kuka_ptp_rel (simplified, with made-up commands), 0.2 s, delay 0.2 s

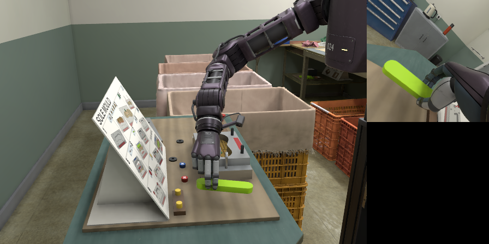R joints 59 22 -91 89 67 -32 -8, 456 96 82, 5 15 -99, 26 95 15, 27, tips 13 18 104, 21 58 105, 5 58 105, -9 35 47, -18 35 43. Torso joints 757. Base. Camera 607 784 483, -12 -93 -34, -99 13 -2

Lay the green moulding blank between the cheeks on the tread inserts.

PTP_REL {A1 -4.53, A2 6.83, A3 4.90, A4 9.39, A5 -9.28, A6 -5.46, A7 10.51}
GRIP(11.7)
